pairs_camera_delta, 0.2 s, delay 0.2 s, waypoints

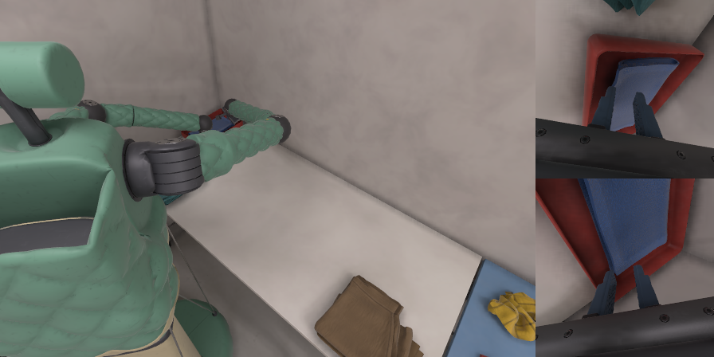R -229 -360 1781, -18 14 97, -65 -76 -1, 26. L -360 -248 1676, -18 14 97, -69 -72 -2, 26. Base. Camera 1124, 0 -68 -73

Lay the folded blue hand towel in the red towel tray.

R: position x=+10 y=-13 z=-29 rotation rx=-0.5 ry=+0.5 rz=-0.5 | L: position x=+10 y=-13 z=-29 rotation rx=-0.6 ry=+0.4 rz=-0.5 | base forward=+0 left=+0 turn_left=+0.0
